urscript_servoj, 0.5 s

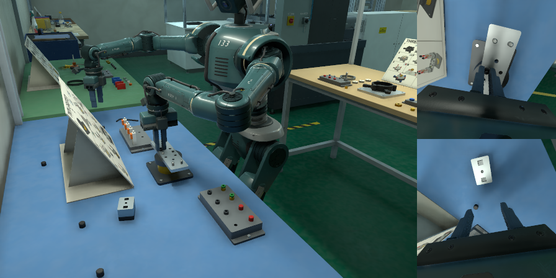R joints 86 54 -89 83 -92 88 -121, 523 -338 107, 1 1 -100, -50 -87 -1, 58. L joints 75 43 -82 116 80 -93 -19, 392 147 84, -1 -1 -100, -100 2 1, 11. Torso joints 422. Base. Camera 660 1094 556, -38 -82 -42, -91 42 1
servoj([1.5079, 0.9366, -1.5480, 1.4413, -1.6007, 1.5304, -2.1144]) # right
rq_move(119) # right
servoj([1.3118, 0.7566, -1.4232, 2.0294, 1.4016, -1.6211, -0.3337]) # left
rq_move(230) # left
set_torso([0.422])
set_base([0.000, 0.000, 0.0000])

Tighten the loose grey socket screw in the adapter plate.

servoj([1.5062, 0.9356, -1.5486, 1.4400, -1.6013, 1.5286, -2.1147]) # right
servoj([1.3519, 0.7570, -1.4698, 2.0272, 1.4136, -1.5947, -1.4291]) # left
rq_move(255) # left
set_torso([0.423])
set_base([0.000, 0.000, -0.0002])
